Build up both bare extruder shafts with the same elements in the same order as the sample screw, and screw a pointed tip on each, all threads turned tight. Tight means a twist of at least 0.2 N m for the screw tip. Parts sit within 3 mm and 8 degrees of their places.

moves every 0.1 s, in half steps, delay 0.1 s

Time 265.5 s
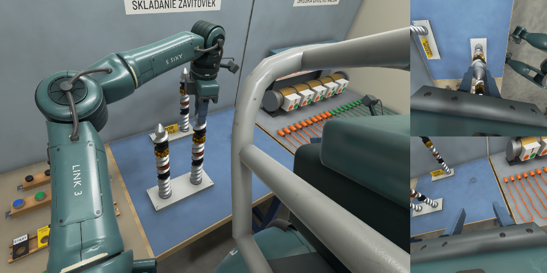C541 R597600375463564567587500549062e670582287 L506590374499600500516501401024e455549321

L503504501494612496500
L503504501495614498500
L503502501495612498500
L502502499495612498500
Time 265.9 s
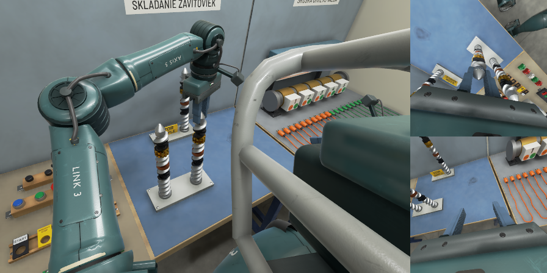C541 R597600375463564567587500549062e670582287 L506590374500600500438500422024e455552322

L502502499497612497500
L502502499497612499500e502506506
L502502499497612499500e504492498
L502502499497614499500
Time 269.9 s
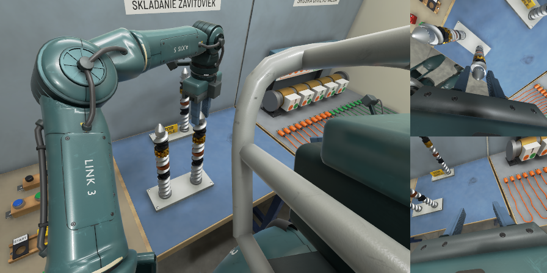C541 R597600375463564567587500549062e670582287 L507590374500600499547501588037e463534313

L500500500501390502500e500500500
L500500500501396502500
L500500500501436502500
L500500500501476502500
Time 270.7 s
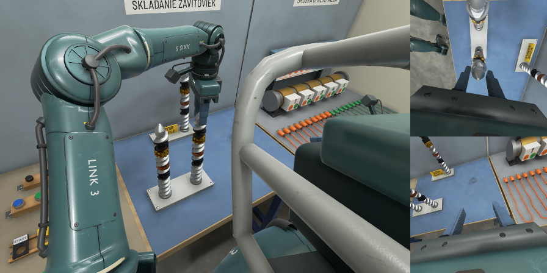C541 R597600375463564567587500549062e670582287 L507590374500600499470500595031e465533312

hold
hold
hold
L498500501500508500500
L500500500499546498500
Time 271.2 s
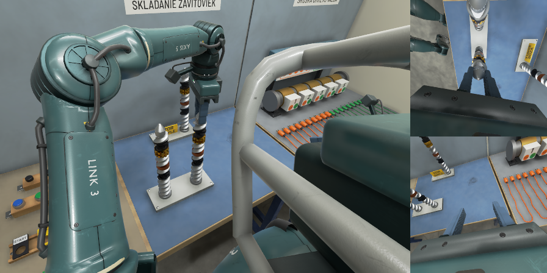C541 R597600375463564567587500549062e670582287 L507590374500600499470500595024e465533312

L500500500499586498500
L500500500498604496500
L500500500497608497500
L500500500497610497500
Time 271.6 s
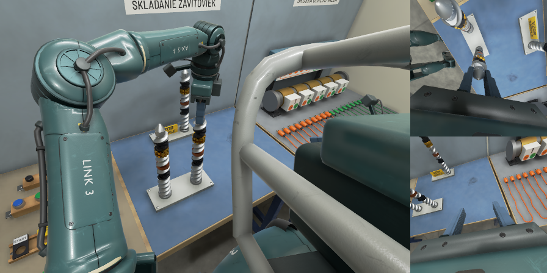C541 R597600375463564567587500549062e670582287 L507590374499600500522500598024e462536314

L500500500497610497500
L501502502497608499500
L501502502497608499500e494518511
L501502502497610499500
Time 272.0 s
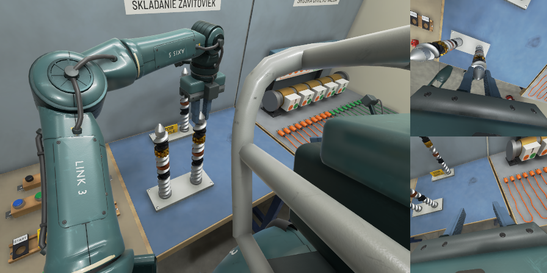C541 R597600375463564567587500549062e670582287 L507590374500600500585500552024e458541317

L501502502497610499500
L501502502497610499500
L501502502497610497500
L501502502497610497500e497516508
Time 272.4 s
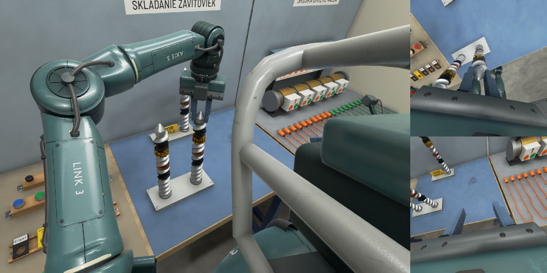C541 R597600375463564567587500549062e670582287 L506590374499600500597501474024e457545319

L501502502497608497500
L501502502498610496500
L503502501497610497500
L503502501497608497500
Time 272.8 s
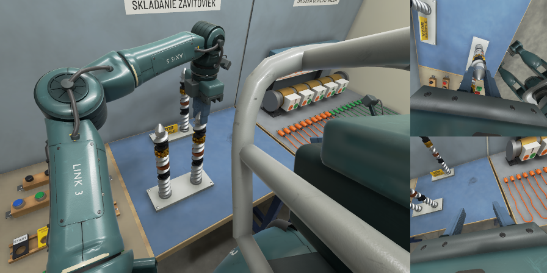C541 R597600375463564567587500549062e670582287 L506590374499600500548500412024e456548320

L503502501497610497500
L503502501496612495500e499512507
L503502501494610496500
L503502501495610498500
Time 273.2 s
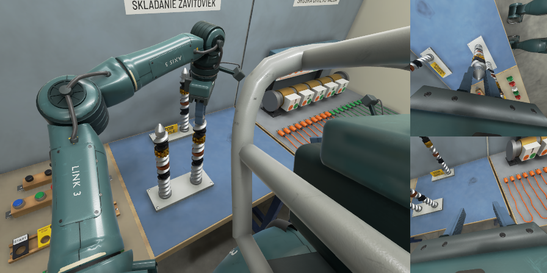C541 R597600375463564567587500549062e670582287 L506590374500600501470501405024e454551322

L502502499496610500500
L502502499497610499500
L502502499496610500500
L502502499496612500500e505500502
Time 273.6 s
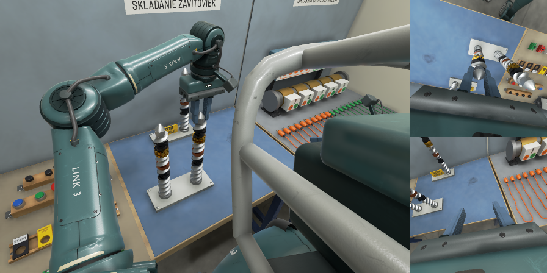C541 R597600375463564567587500549062e670582287 L506590374500600501410500455024e454555323

L502502499497610499500e506488498
L502502499497610499500
L502502499497604497500
L502502499497566499500
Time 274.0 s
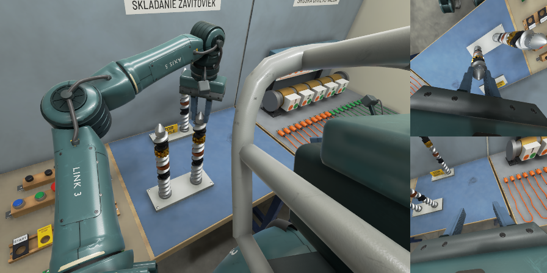C541 R597600375463564567587500549062e670582287 L506590374499600500410499543024e454555324

L502502499497524499500
hold
hold
L502502499499500498513
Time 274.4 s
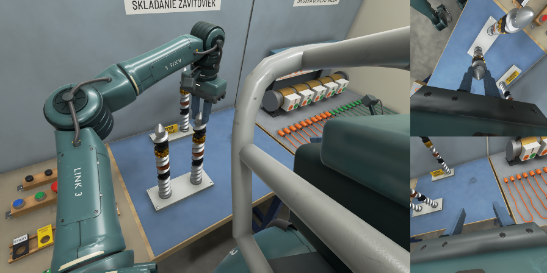C541 R597600375463564567587500549062e670582287 L506590374499600500420500560024e455556324

hold
hold
hold
L498500501500492500500
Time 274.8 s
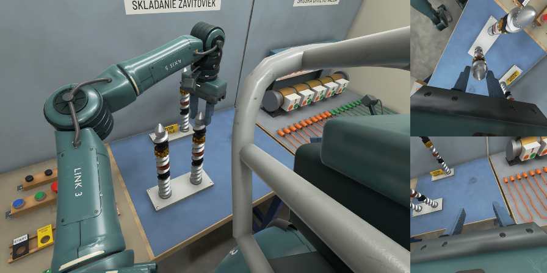C541 R597600375463564567587500549062e670582287 L507591374500600500420500560037e454556324

L498500501501454502500
L500500500501412502500
L500498500501390502500e501484493
L500498500501386502500
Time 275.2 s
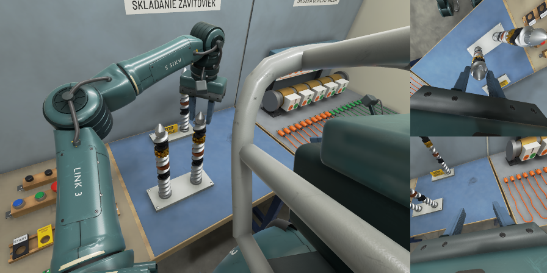C541 R597600375463564567587500549062e670582287 L507591374500600499402500522037e454555324

L500500500502384504500
L500500500502384504500
L500500500503388501500e501480491
L500500500503388501500
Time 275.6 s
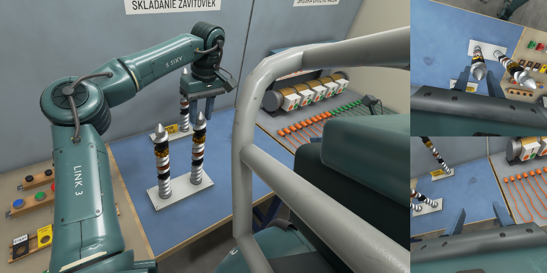C541 R597600375463564567587500549062e670582287 L507591374499600499419499441037e455552322

L500500500501386502500
L500500500501388502500
L498498501503388503500
L500498500503386503500e506478489
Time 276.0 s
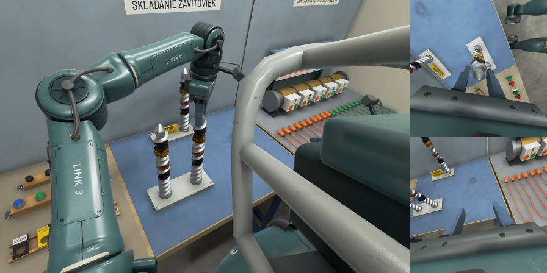C541 R597600375463564567587500549062e670582287 L507591374500600499489499401037e456549321

L500500500501386502500
L500500500501386502500
L500500500503386501500
L500500500503388501500e508478488
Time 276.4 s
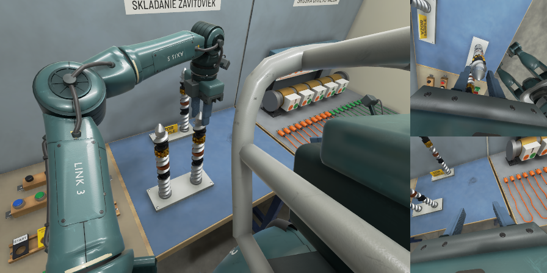C541 R597600375463564567587500549062e670582287 L507591374500600499574500433037e457544318

L500500500501386502500
L500500500501386502500
L500500500502386504500
L500500500502388504500e514476488
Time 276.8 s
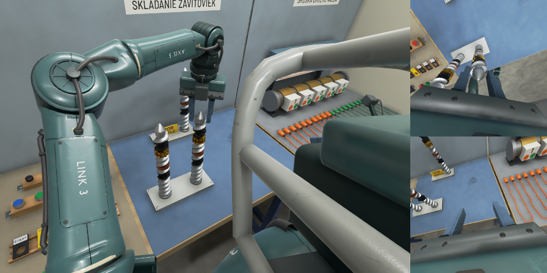C541 R597600375463564567587500549062e670582287 L507591374500600499600500500037e459541317

L500498500501386502500
L500498500501386502500
L498500501501388502500
L500500500503394501500
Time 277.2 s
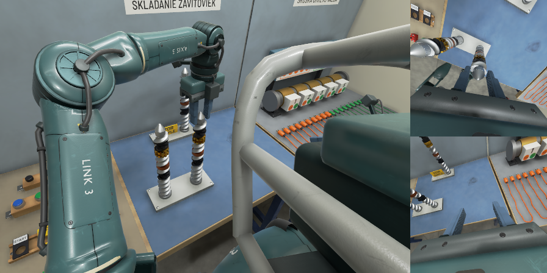C541 R597600375463564567587500549062e670582287 L507591374500600499567501574037e462536314

L500500500501432502500
L500500500501474502500
hold
L500500500500500500463
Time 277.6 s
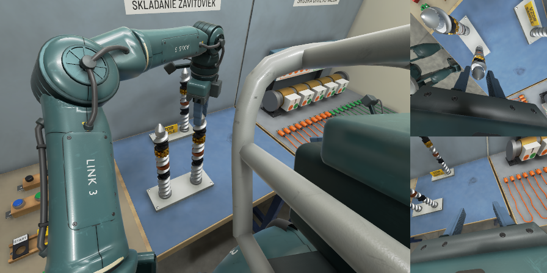C541 R597600375463564567587500549062e670582287 L507591374500600500532501595037e464534313

hold
L500500500
hold
hold
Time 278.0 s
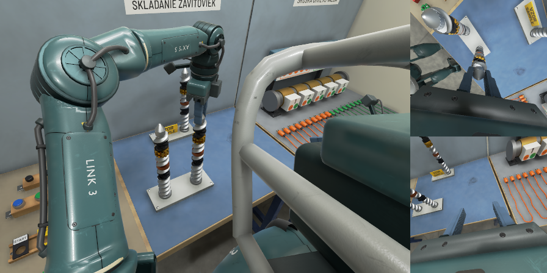C541 R597600375463564567587500549062e670582287 L507590374500600499532501595025e464534313

hold
L500500500500508500500
L500500500499544498500
L500502500499582498500
L500502500499602498500
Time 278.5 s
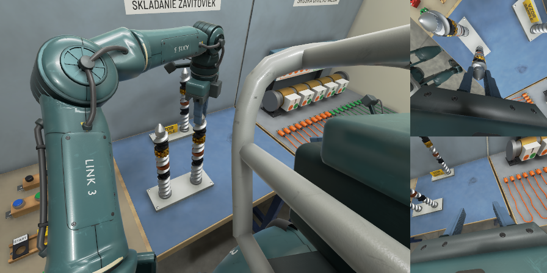C541 R597600375463564567587500549062e670582287 L507590374500600500551501586024e462535314

L500502500497606499500
L500502500497604497500
L500502500497604497500
L500502500497604499500e492516508
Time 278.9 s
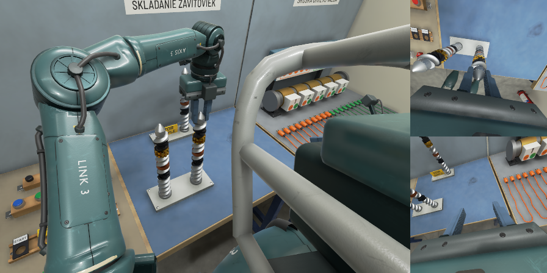C541 R597600375463564567587500549062e670582287 L506590374500600499597500526024e459540317

L500502500499606498500
L500502500498606496500
L500502500497604497500
L500502500497606497500
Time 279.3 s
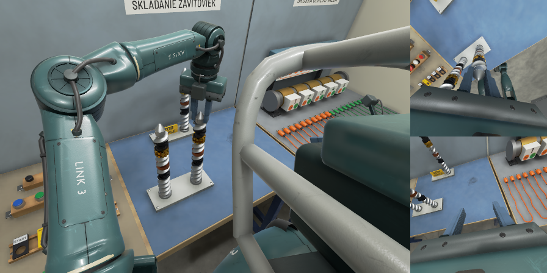C541 R597600375463564567587500549062e670582287 L506590374499600500591501459024e457543318

L500502500497604497500
L500502500497606497500e494514507
L500502500497604497500
L500502500496606495500
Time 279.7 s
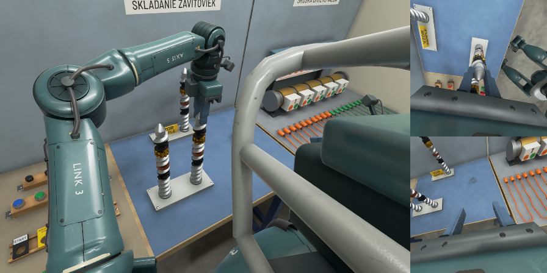C541 R597600375463564567587500549062e670582287 L506590374499600500537501407024e456546320

L500502500494606496500
L500502500495604498500
L500502500497606499500e500512506
L500502500497606499500
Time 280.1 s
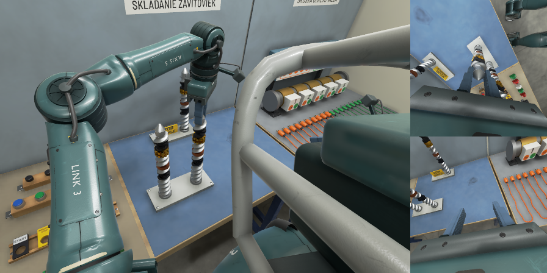C541 R597600375463564567587500549062e670582287 L506590374500600500453500412024e455551322

L500502500496604500500
L500502500495606498500
L501502502496606500500
L501502502497604499500
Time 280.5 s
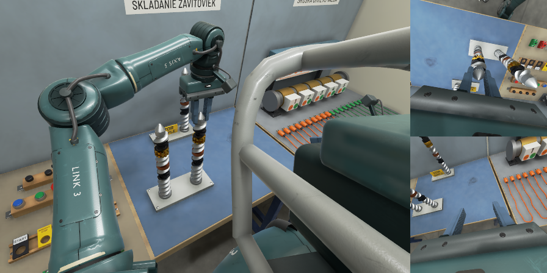C541 R597600375463564567587500549062e670582287 L506590374500600500408500461024e454553323

L501502502499604498500e500510504
L501502502499604498500
L501502502499600498500
L503502501497562499500
